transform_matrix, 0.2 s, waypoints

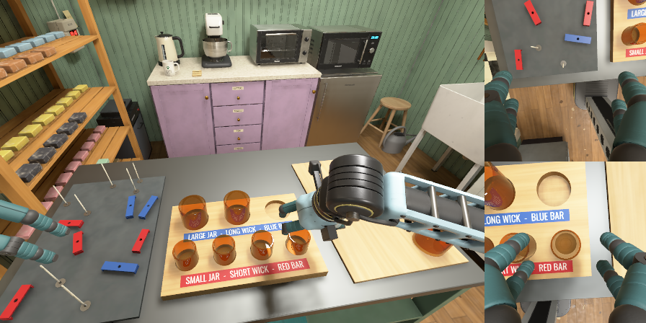R 435 -155 139, 42 2 -91, 4 -100 0, 76, tips 19 -47 131, 19 46 131, -19 46 131, -19 -46 131. L 322 320 266, 21 0 -98, 0 -100 0, 112, tips 19 66 131, 19 -66 131, -19 -66 131, -19 66 131. Base. Camera 139 -3 548, 78 -3 -62, -4 -100 0
right matrix: 0.904 0.045 0.425 0.435 0.039 -0.999 0.021 -0.155 0.425 -0.003 -0.905 0.139; gripper: 0.076; thumb: 0.019 -0.047 0.131; index: 0.019 0.046 0.131; middle: -0.019 0.046 0.131; ring: -0.019 -0.046 0.131
left matrix: 0.978 -0.004 0.210 0.322 -0.004 -1.000 -0.004 0.320 0.210 0.003 -0.978 0.266; gripper: 0.112; thumb: 0.019 0.066 0.131; index: 0.019 -0.066 0.131; middle: -0.019 -0.066 0.131; ring: -0.019 0.066 0.131
base: 0.000 0.000 0.000

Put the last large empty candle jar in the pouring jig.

right matrix: 0.908 0.037 0.417 0.436 0.035 -0.999 0.011 -0.226 0.417 0.005 -0.909 0.136; thumb: 0.019 -0.046 0.131; index: 0.019 0.047 0.131; middle: -0.019 0.047 0.131; ring: -0.019 -0.047 0.131
left matrix: 0.978 -0.004 0.210 0.322 -0.004 -1.000 -0.002 0.320 0.210 0.001 -0.978 0.266
